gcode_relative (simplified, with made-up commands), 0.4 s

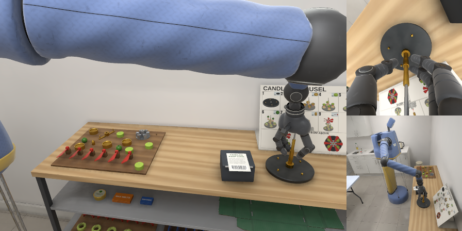R 843 -722 89, 18 -9 -98, 43 90 0, 30, tips 0 -27 176, 15 26 178, -15 25 178. Base. Camera -92 -703 638, 80 43 -41, 45 -89 -5

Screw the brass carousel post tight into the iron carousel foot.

G91 G1 X0.7 Y-2.0 Z-3.7 A-3.7 B-8.5 C40.5 S29.9
